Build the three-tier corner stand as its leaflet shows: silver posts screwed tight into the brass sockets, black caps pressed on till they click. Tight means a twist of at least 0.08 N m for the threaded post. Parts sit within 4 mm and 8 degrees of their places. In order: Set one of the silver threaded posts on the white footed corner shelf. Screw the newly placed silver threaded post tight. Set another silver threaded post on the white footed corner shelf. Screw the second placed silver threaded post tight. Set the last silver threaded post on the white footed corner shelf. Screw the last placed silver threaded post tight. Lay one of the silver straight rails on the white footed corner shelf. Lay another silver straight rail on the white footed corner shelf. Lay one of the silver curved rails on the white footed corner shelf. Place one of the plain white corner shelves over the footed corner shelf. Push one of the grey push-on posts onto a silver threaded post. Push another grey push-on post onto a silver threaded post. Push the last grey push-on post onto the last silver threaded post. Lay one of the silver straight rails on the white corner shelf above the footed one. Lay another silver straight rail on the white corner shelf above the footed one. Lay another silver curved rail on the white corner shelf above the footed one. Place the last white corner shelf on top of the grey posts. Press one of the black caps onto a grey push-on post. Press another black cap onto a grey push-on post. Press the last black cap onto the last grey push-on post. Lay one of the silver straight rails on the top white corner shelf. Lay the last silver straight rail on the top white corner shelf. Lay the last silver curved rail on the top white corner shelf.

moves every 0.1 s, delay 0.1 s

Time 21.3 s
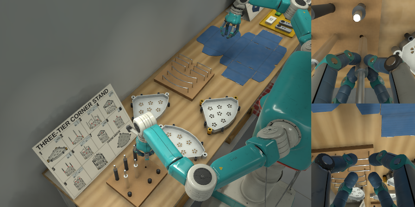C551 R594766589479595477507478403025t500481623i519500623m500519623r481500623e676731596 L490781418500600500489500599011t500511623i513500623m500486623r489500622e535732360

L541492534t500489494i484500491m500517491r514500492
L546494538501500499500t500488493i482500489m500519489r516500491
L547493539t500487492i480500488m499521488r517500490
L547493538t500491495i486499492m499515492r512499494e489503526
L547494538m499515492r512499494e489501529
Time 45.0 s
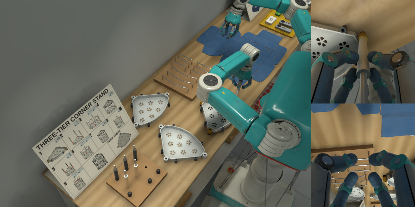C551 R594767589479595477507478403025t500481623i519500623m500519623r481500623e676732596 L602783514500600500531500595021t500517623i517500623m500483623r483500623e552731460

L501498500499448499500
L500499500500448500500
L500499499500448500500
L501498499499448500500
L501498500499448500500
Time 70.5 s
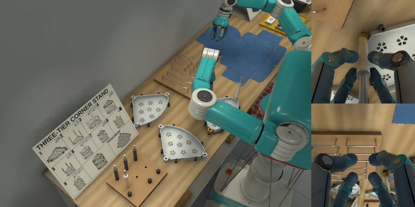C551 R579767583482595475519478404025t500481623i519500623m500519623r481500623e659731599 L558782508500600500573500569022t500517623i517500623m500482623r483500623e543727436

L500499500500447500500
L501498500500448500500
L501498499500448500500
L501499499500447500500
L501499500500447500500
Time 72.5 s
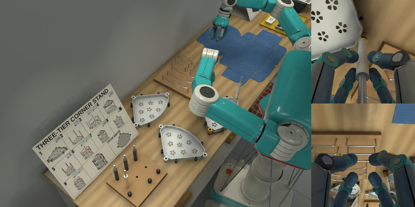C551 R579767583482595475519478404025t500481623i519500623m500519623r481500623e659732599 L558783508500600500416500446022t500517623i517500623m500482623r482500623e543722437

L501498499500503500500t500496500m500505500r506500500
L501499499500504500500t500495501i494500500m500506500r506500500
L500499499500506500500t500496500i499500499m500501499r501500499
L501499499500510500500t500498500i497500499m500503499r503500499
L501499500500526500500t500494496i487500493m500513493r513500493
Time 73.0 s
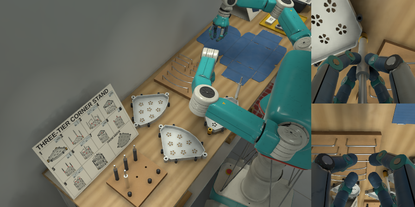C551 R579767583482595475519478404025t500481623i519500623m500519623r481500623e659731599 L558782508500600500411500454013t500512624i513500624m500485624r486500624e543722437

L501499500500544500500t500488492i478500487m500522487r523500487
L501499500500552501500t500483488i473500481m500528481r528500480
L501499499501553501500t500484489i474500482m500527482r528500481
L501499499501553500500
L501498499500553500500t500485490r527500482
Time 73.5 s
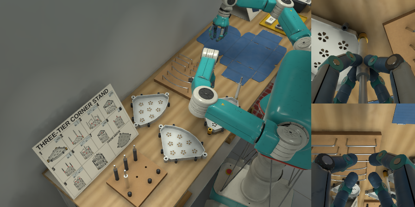C551 R579767583482595475519478404025t500481623i519500623m500519623r481500623e659732599 L558783508500600500407500535010t500510622i510500623m500487623r487500623e543724437

L501499499500554501500
L501499499500553501500
L501499499500553500500
L501499499500553500500
L501499499500553501500
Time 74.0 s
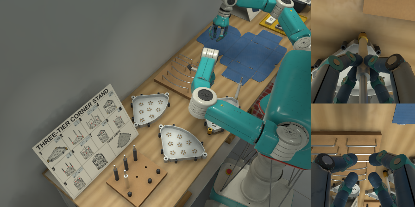C551 R579767583482595475519478404025t500481623i519500623m500519623r481500623e659731599 L558783508500600500480500598010t500511622i510500623m500487623r487500623e543725437

L501499498500553501500
L501499498500553500500
L500500498500553500500
L500500498500553500500
L500499498500553501500
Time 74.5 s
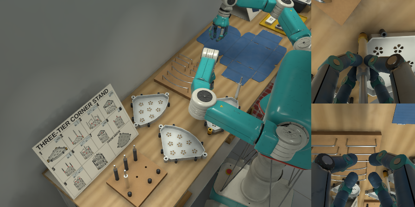C551 R579767583482595475519478404025t500481623i519500623m500519623r481500623e659732599 L558783508500600500572500570010t500511622i511500623m500487623r488500623e543727437

L500499499500553501500
L500499499500553500500
L500499499500553500500
L500499499500553500500
L500499499500553500500
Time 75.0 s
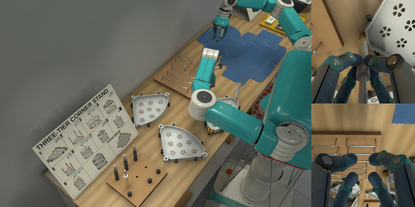C551 R579767583482595475519478404025t500481623i519500623m500519623r481500623e659732599 L558783508500600500597500478010t500511622i511500623m500487623r488500623e543728437

L500499500500553500500
L500499500501553500500i475499483m499526483r527499482
L500499500501553500500
L500499500500553501500
L500499501500550501500
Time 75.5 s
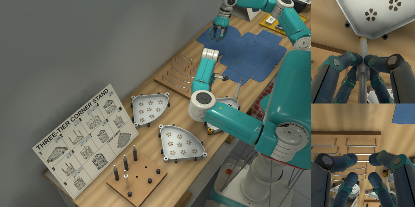C551 R579766583482595475519478404025t500481623i519500623m500519623r481500623e659732599 L558783508500600500543500410010t500511622i511500623m500487623r488500623e543729436

L500499501500532500500
hold
Lt500485491i475499483m499526483r527499482
Li475499483m499526483r527499482
Lt500488493i481499488m499520488r521499487
L500499501500498500500t500496498i493500497m500507497r508500497
L500499501500496500500t500501500i501500500m500499500r499500500
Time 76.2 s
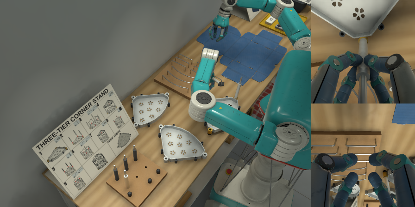C551 R579766583482595475519478404025t500481623i519500623m500519623r481500623e659732599 L558783508500600500496500400010t500511622i511500623m500487623r487500623e543729436

L500499501500492500500t500502500i502500500m500498500r498500500
L500500500500485500500t500503500i503500500m500497500r497500500
L501500500500470500500i502500499r497500499
L501499500500455500500t500502500m500498500
L501498500500448500500r498500500
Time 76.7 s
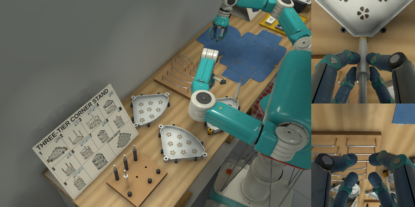C551 R579767583482595475519478404025t500481623i519500623m500519623r481500623e659732599 L558783508500600500523499403017t500514623i514500624m500484623r485500624e543729436

L501498500500447500500i503500500m500499500
L501498500500447500500t500501500
L501499499500448500500
L501499499500448500500t500501500
L501498500500447500500
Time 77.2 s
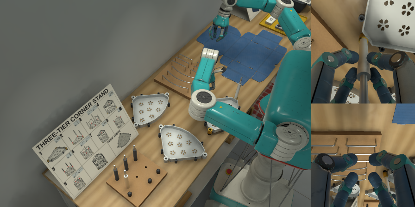C551 R579767583482595475519478404025t500481623i519500623m500519623r481500623e659732599 L558783508500600500594500465020t500516623i517500623m500483623r483500624e543728436

L501498500500447500500
L501499499500447500500
L500499499500447500500
L500499499500447500500
L501499500500447500500
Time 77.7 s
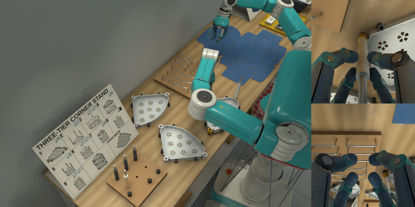C551 R579767583482595475519478404025t500481623i519500623m500519623r481500623e659732599 L558783508500600500580500560020t500517623i517500623m500483623r483500624e543727436

L501498500500447500500
L501498500500447500500
L501499499500448500500
L501499499500448500500
L501498500500447500500
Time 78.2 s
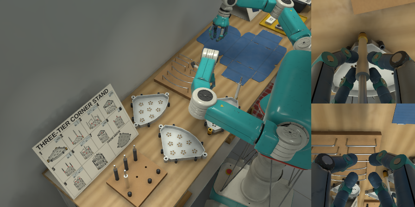C551 R579767583482595475519478404025t500481623i519500623m500519623r481500623e659732599 L558783508500600500493500600020t500517623i517500623m500483623r483500624e543726437

L500498500500447500500
L500499499500447500500
L500499499500447500500
L501498500500448500500
L501498500500447500500
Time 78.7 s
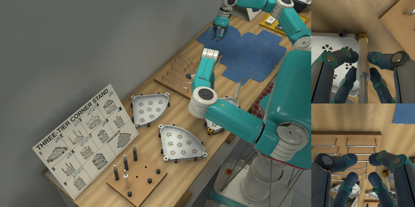C551 R579767583482595475519478404025t500481623i519500623m500519623r481500623e659732599 L558783508500600500413500548020t500517623i517500623m500483623r483500624e543724437

L501499499500447499500
L501499499500447499500
L501499499500451500500
L501498500500470500500
L501498500500489500500
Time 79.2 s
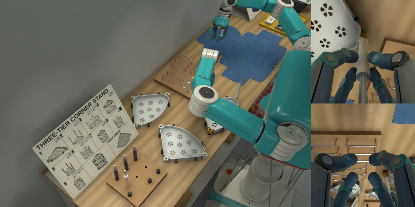C551 R579767583482595475519478404025t500481623i519500623m500519623r481500623e659732599 L558783508500600500411500455020t500517623i517500623m500483623r483500624e543722437

hold
hold
L501499500500502500500t500497501i496500500m500505500r505500500
L501499499500503500500t500496501i495500500m500506500r506500500
L501499499500503500500t500495500
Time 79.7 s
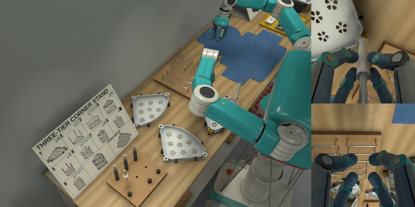C551 R579767583482595475519478404025t500481623i519500623m500519623r481500623e659732599 L558783508500600500415500447020t500516623i517500623m500484623r483500624e543722437

L500498500500504500500t500494500i495500500m500506500r506500500
L501498500500506500500t500499499i495500500m500501499r502500499
L501499499500510500500t500493496i490500495m500511494r511500494
L501499499500526500500t500486491i481500488m500521487r520500487
L501499500500543500500t500483490i478500485m500524484r524500484
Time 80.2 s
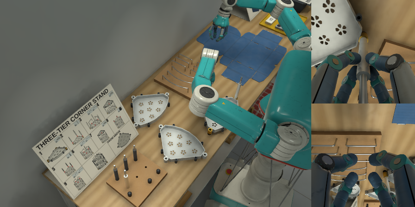C551 R579767583482595475519478404025t500481623i519500623m500519623r481500623e659732599 L558783508500600500410500457013t500513624i513500624m500487624r487500624e543722437

L501499500500552501500t500487493i483500489m500519488r520500488
L501498500501553501500m500519489r519500489
L501498500501553500500
L501498500500553500500
L501498500500553501500t500486492i482500489m500520488r520500488
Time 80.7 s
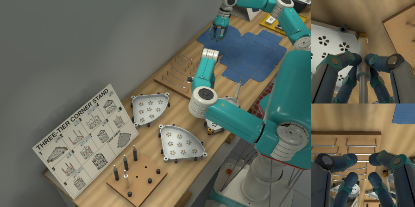C551 R579767583482595475519478404025t500481623i519500623m500519623r481500623e659732599 L558783508500600500411500545010t500512623i512500623m500489623r488500623e543724436

L501498500500553501500t500487493i483500490m500519489r519500489
L501498500500553500500
L501499500500553500500
L501499500501553500500
L501498499501553500500
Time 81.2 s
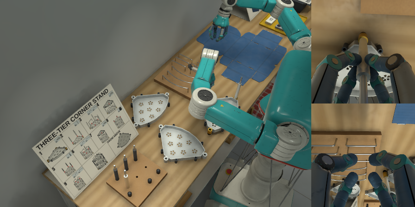C551 R579767583482595475519478404025t500481623i519500623m500519623r481500623e659731599 L558784508500600500490500599010t500512623i512500623m500488623r488500623e543726437

L501498500500554500500
L501499500500553501500
L501499500500553501500
L501499499500553500500t500486492i480500488m500521487r521500487
L501499499500553500500t500487493i483500490m500519489r519500489
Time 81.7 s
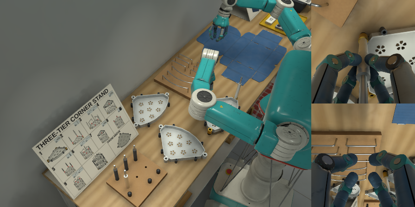C551 R579767583482595475519478404025t500481623i519500623m500519623r481500623e659732599 L558784508500600500578500562010t500512623i512500623m500488623r488500623e543727437

L501499499500553500500t500486492i480500488m500521487r521500487
L501499499500553500500t500487493i483500489m500519489r519500489
L501499500500553500500
L501499499500553500500i481500489m500520488r520500488
L501499499500553500500i483500490m500519489r519500489
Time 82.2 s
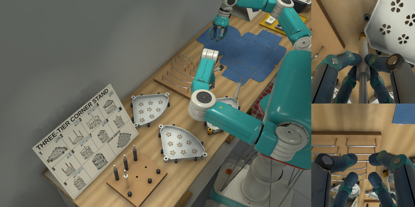C551 R579767583482595475519478404025t500481623i519500623m500519623r481500623e659732599 L558784508500600500594500467010t500512623i512500623m500488623r488500623e543728436

L501499499500554500500
L501499499500553501500t500486492i480500488m500521487r521500487
L501499499501553501500i481500489m500520488r520500488
L501499499500549500500t500485491i479500486m500522485r522500486
L501499499500531500500t500487493i482500489m500520488r520500488
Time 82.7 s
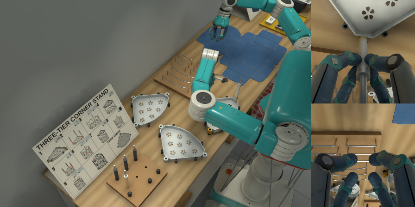C551 R579767583482595475519478404025t500481623i519500623m500519623r481500623e659732599 L558784508500600500523500403010t500512623i512500623m500488623r488500623e543729436

L501499499500511500500
Lt500485491i479500487m500522486r522500486
Lt500487493i482500489m500520488r520500488
Lt500489494i485500491m500516491r516500491
L501499499500498500500t500496498i495500497m500506497r506500497
L501499499500496500500t500501500i501500500m500499500r499500500
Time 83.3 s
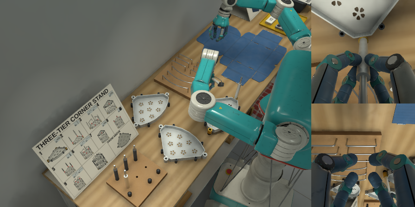C551 R579767583482595475519478404025t500481623i519500623m500519623r481500623e659732599 L558784508500600500496500400010t500512623i512500623m500488623r488500623e543729436

L501499499500492500500t500502500i502500500m500498500r498500500
L501499500500486500500t500503500i503500500m500497500r497500500
L501499500500471500500t500503500i503500500m500497500r497500500
L501499500500455500500
L501498499500448500500m500498500r498500500
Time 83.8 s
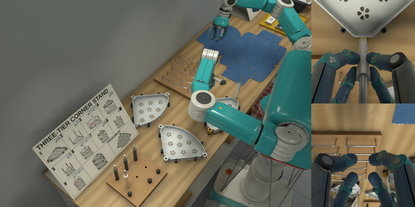C551 R579767583482595475519478404025t500481623i519500623m500519623r481500623e659732599 L558784508500600500514500401016t500515623i514500623m500485624r485500624e543729436

L500498499500448500500t500501500
L500498500500448500500i501500500
L501499500500447500500
L501499500500447500500
L501498500500447500500
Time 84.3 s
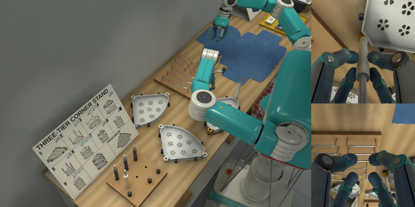C551 R579767583482595475519478404025t500481623i519500623m500519623r481500623e659732599 L558784508500600500594500465021t500517623i517500623m500483624r483500624e543728437

L501498500500447500500
L501499499500447500500
L501499499501448500500
L500498499501448500500
L500498499500447500500
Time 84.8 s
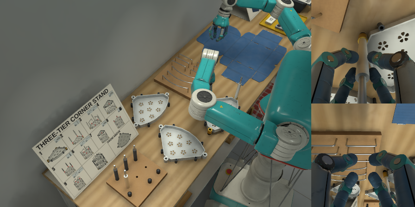C551 R579767583482595475519478404025t500481623i519500623m500519623r481500623e659732599 L558784508500600500580500560021t500517623i517500623m500483624r483500624e543728437

L501499500500447499500
L501499500500447500500
L500499499500447500500
L501498500500447500500
L501498500500448500500
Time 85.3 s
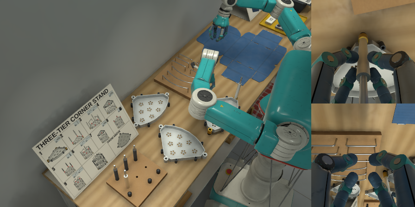C551 R579767583482595475519478404025t500481623i519500623m500519623r481500623e659732599 L558784508500600500503500600021t500517623i517500623m500483624r483500624e543726436

L501499500500448500500
L501499499500447500500
L501498499500447499500
L501498499500447499500
L500499500500447500500
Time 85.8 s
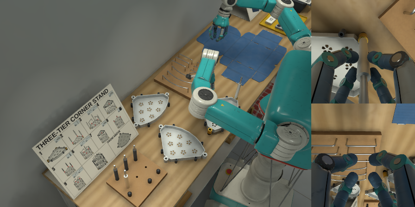C551 R579767583482595475519478404025t500481623i519500623m500519623r481500623e659732599 L558784508500600500413500549021t500517623i517500623m500483624r483500624e543725437

L500499500500447500500
L501499499500447500500
L501498499499451500500
L501498500500470500500
L501499500500489500500
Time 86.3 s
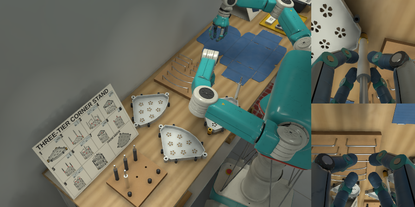C551 R579767583482595475519478404025t500481623i519500623m500519623r481500623e659732599 L558784508500600500411500455021t500517623i517500623m500483624r483500624e543723437

hold
hold
L501498500500502500500t500496500i496500500m500505499r505500499
L501498500500503500500t500495500m500506499r506500499
L501499499500503500500t500495500i495500500m500506500r506500500
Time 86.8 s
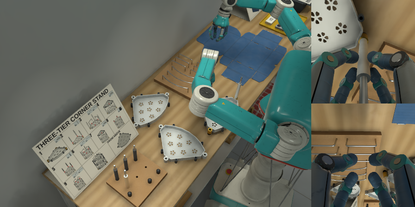C551 R579767583482595475519478404025t500481623i519500623m500519623r481500623e659732599 L558784508500600500415500447020t500516623i517500623m500484623r483500623e543723437

L500499499500504500500t500495500i495500500m500505500r503500500
L501499499500506500500t500500499i495500500m500499500r500500499
L501499499500510500500t500496498i496500498m500505497r506500497
L501499500500526500500t500491495i490500494m500513493r514500493
L500499500500543500500t500489494i487500492m500517491r517500491
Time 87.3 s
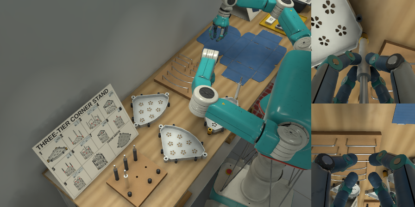C551 R579767583482595475519478404025t500481623i519500623m500519623r481500623e659732599 L558784508500600500410500457014t500513623i512500624m500486624r486500624e543723437

L501499500501551500500m500515492r516500492
L501499500501553500500t500490495
L501499500500554501500
L501499500500553501500m500516492r516500492
L501499500500553500500t500488494i485500491m500517490r518500490
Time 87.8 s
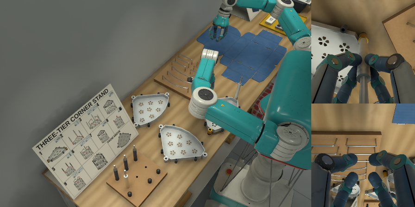C551 R579767583482595475519478404025t500481623i519500623m500519623r481500623e659732599 L558784508500600500411500546011t500512623i512500623m500488623r487500623e543725437

L501499500500554500500t500489495i487500493m500515492r516500492
L501499500500553500500t500488494i485500491m500517490r518500490
L502499499500553500500t500490494i487500492m499516491r516500491
L502499499501553500500t500490495i488500493m499515492r515500492
L502499499501553500500t500490494i487500492r516500491
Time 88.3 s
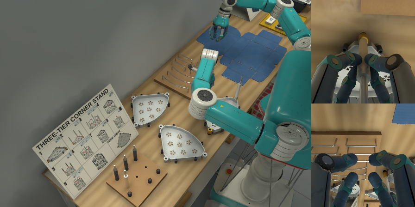C551 R579767583482595475519478404025t500481623i519500623m500519623r481500623e659732599 L558784508500600500490500600011t500512623i512500623m500488623r487500623e543727437

L501499499500553501500t500488493i485500491m499517490r518500490
L501499499500553501500t500487493i483500490m499519489r519500489
L501499499500553500500t500486492i482500489m499520488r520500488
L501499499500553500500m499520488
L501499499500553500500m499520488
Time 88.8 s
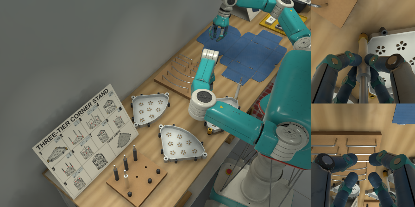C551 R579767583482595475519478404025t500481623i519500623m500519623r481500623e659732599 L558784508500600500578500562011t500512623i512500622m500488623r488500623e543728436

L501499499500553500500
L501499499500554501500
L501499499500554501500
L501499499500553500500
L501499500500553500500
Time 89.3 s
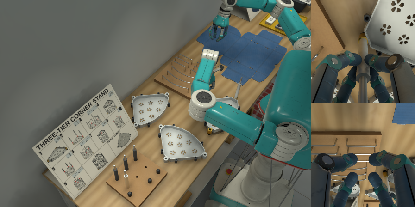C551 R579767583482595475519478404025t500481623i519500623m500519623r481500623e659732599 L558784508500600500595500467010t500512623i512500622m500488623r488500623e543729436

L501499500500554500500
L501499500500554500500
L501499500500554500500
L501499499501550500500
L502499499501532500500i481500488r518500489
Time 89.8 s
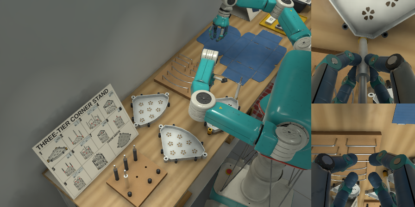C551 R579767583482595475519478404025t500481623i519500623m500519623r481500623e659732599 L558784508500600500524500403010t500512623i512500623m500488623r489500623e543729437

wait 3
Lt500493497i490500495m500511495r509500496
Lt500501500i499500500m500501500r501500500
Lt500502500i501500500m500499500r499500500
L501497500t500503500i503500500m500497500r498500500
L501492500t500503499i504500499m500497499r497500499
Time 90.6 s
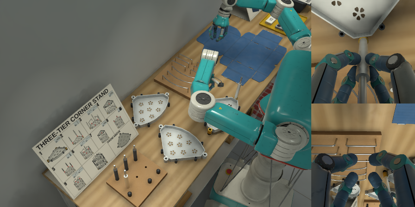C551 R579767583482595475519478404025t500481623i519500623m500519623r481500623e659732599 L558784508500600500496500400014t500514623i513500623m500487624r487500623e542730436

L501485500t500507500i508500500m500492499r492500499
L500479499t500508500i508500500m500491500r489500499
L500475499r492500500
L499472499t500504500
L497467497500497501500r499500501
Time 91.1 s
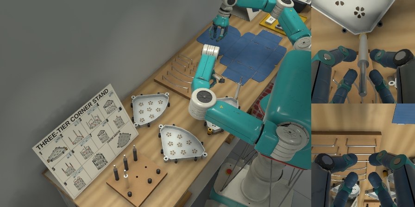C551 R579767583482595475519478404025t500481623i519500623m500519623r481500623e659732599 L558776508501600500496500400031t500522623i521500623m500478623r478500622e543725436

L490461488499489500500
L482459477499481500500i501500500
L472471464500471500500
L466486456500464500500
L463496452500461500500
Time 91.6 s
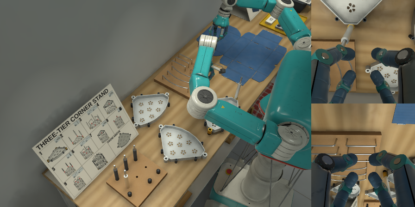C551 R579767583482595475519478404025t500481623i519500623m500519623r481500623e659731599 L550758498500600500524500403034t500524623i523500623m500476623r476500623e539715426

L462501451500460500500
L463503451499459500500
L463503451499459500500
L463503452500460500500
L462503451500460500500
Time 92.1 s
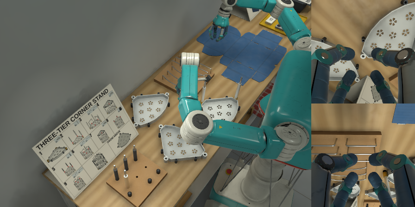C551 R579767583482595475519478404025t500481623i519500623m500519623r481500623e659732599 L530759471500600500584500446034t500524623i524500623m500476623r476500623e533715399

L462502451499460500500
L463503452499460500500
L463503452499460500500
L462502451500460501500
L462502451500460501500
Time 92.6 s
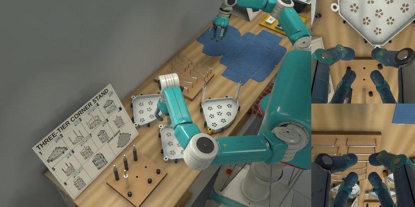C551 R579767583482595475519478404025t500481623i519500623m500519623r481500623e659732599 L509761445501600500598499520034t500524623i524500623m500476623r476500623e535717377

L463503451499460501500
L463503452499460501500e507499482
L462502451500460501500e505499487
L462502452500460501500e503502492
L463503452499460500500e501503498
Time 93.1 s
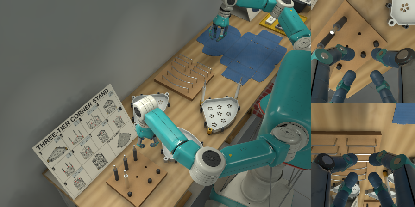C551 R579767583482595475519478404025t500481623i519500623m500519623r481500623e659732599 L488763418500600500557500582034t500524623i524500623m500476623r476500623e539717366

L466502455499464501500
L470501460499468501500
L478501470499476501500
L485500479500483501500
L492499490500491501500
